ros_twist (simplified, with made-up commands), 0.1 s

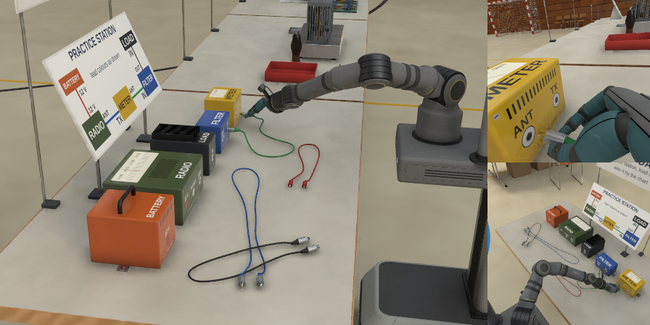R 658 -108 44, 78 0 -63, 0 -100 0, 4, tips 14 28 104, 14 51 105, 5 38 52. Base. Camera 298 1995 821, 16 -90 -41, -98 -18 1

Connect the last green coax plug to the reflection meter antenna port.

twist: {linear: {x: 0.004, y: 0.000, z: 0.002}, angular: {x: 0.00, y: 0.00, z: 0.00}}
gripper: {position: 0.000}
thumb: {thumb_x: 0.000, thumb_y: 0.000, thumb_z: 0.000}
index: {index_x: 0.000, index_y: 0.000, index_z: 0.000}
middle: {middle_x: 0.000, middle_y: 0.000, middle_z: 0.000}
cmd_vel: {linear: {x: 0.000, y: 0.000}, angular: {z: 0.00}}
